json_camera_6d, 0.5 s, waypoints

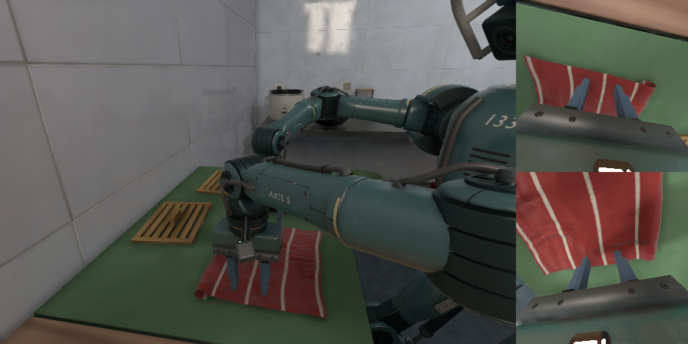R 27 125 704, 2 94 35, -98 -6 20, 44. L -15 202 497, 1 93 36, -97 -7 21, 44. Base. Camera 398, -2 -94 -35
{"right": {"position": [0.027, 0.125, 0.704], "rotation": [-0.207, 0.350, -0.914, -0.978, -0.056, 0.200], "gripper": 0.044}, "left": {"position": [-0.015, 0.202, 0.497], "rotation": [-0.223, 0.349, -0.910, -0.975, -0.066, 0.214], "gripper": 0.044}, "base": [0.000, 0.000, 0.000]}

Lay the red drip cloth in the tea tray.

{"right": {"position": [0.029, 0.145, 0.716], "rotation": [-0.209, 0.350, -0.913, -0.978, -0.055, 0.203], "gripper": 0.035}, "left": {"position": [-0.017, 0.222, 0.509], "rotation": [-0.221, 0.345, -0.912, -0.975, -0.066, 0.211], "gripper": 0.035}, "base": [-0.001, 0.000, 0.000]}
